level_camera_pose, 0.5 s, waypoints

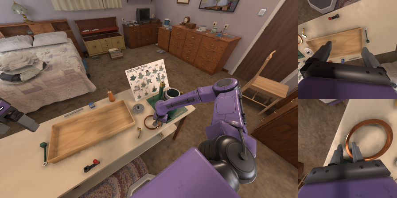R 83 704 392, 1 100 0, -94 1 33, 30. L -470 333 167, 0 100 0, -100 0 -9, 94. Base. Head -32 47. Camera 1483, 0 73 68, 100 0 0
R521676348501600500406501533030 L382583292500600500400500491094 B500500500 E500500

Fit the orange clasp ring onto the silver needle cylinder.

R521676348500600500406501533000 L383583292
